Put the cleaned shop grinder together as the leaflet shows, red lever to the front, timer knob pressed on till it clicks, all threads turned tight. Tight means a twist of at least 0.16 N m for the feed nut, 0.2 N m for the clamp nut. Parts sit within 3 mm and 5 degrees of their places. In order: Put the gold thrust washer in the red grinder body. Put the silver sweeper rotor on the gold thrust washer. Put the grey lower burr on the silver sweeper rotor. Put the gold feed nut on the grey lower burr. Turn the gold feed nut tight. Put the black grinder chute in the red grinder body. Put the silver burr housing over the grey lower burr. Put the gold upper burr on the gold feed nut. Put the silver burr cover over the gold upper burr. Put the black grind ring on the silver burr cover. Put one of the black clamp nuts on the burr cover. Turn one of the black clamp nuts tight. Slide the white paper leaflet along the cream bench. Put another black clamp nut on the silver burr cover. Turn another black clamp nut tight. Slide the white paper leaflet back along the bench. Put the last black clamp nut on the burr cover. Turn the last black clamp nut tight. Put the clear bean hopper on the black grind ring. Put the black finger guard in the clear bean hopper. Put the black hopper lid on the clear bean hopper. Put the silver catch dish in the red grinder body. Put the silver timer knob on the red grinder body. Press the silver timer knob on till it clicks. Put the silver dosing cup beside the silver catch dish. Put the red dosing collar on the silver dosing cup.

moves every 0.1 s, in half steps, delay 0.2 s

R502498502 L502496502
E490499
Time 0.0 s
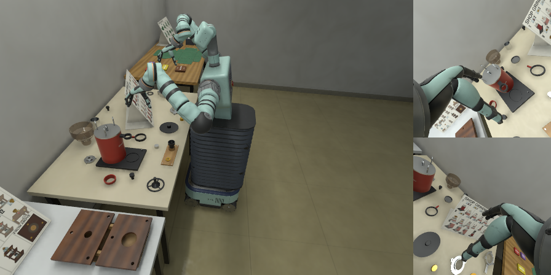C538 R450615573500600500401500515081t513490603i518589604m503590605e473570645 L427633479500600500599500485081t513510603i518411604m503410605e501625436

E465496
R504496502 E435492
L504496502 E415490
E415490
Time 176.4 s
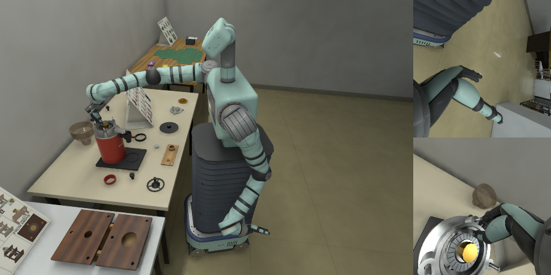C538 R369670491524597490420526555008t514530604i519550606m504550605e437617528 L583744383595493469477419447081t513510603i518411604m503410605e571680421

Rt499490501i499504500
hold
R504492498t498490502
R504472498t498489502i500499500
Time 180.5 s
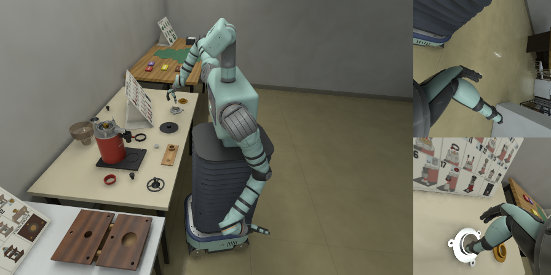C538 R451702620505600496424506565062t512502605i518576606m504576605e501593606 L583744384595493469477418447081t513510603i518411604m503410605e571680421

R528516561502502502500
R517506534502502502500
R509500523
R509500521
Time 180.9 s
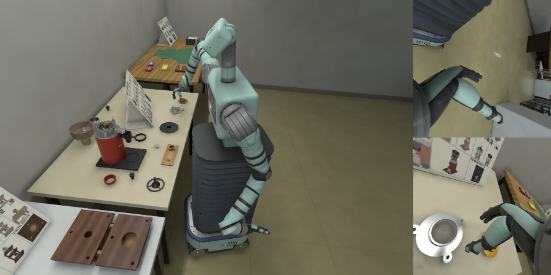C538 R458708637503600497425504566062t512502605i518576606m504576605e501597607 L583743384595493469477418447081t513510603i518411604m503410605e571680421

R509502521
R509502523502500502500e515516506
R509502523e525516507
R514502528500502502500e529520508
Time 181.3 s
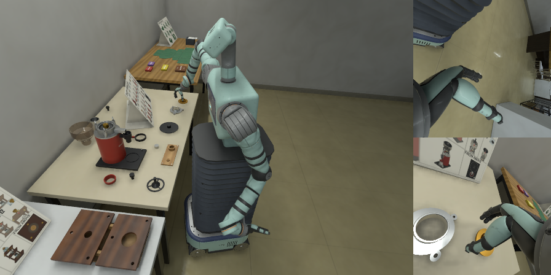C538 R459709642502600498425503566062t512502605i518576606m504576605e502599607 L583743384595493469477419447081t513510603i518411604m503410605e571680421

R519500552501502504500e544536512
R524500580502502504500e566554514
R525514569
R517532538502502502500
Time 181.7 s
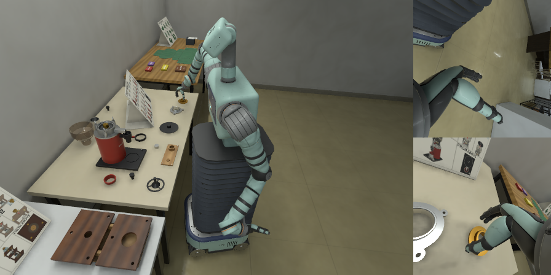C538 R463710652501600498426502567062t512502605i518576606m504576605e512607610 L583744384595493469477419447081t513510603i518411604m503410605e571680421

R504526514
hold
hold
R499496496
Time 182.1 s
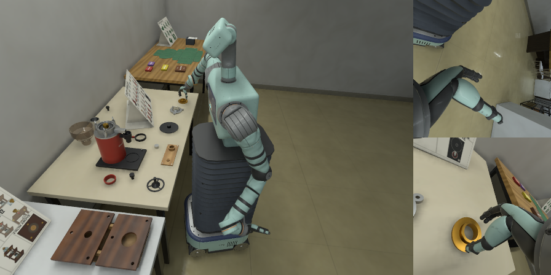C538 R466715660500600499426501568062t512502605i518576606m504576605e516616610 L583743384595493469477418447081t513510603i518411604m503410605e571680421

hold
hold
R499498496
R497498494
